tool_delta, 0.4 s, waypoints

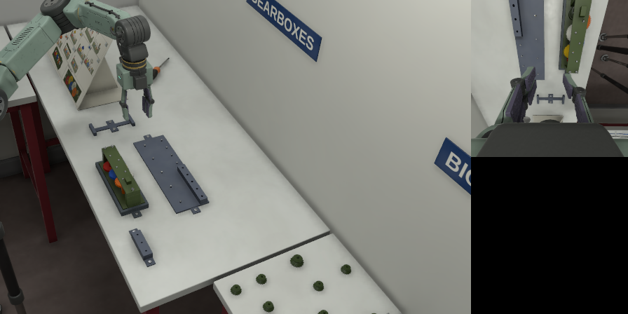R -196 915 1207, 1 100 -3, -87 0 -50, 50. Base. Camera 1921, 6 66 75, 100 -9 0

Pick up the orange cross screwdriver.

R417455489502501448500 B500500500
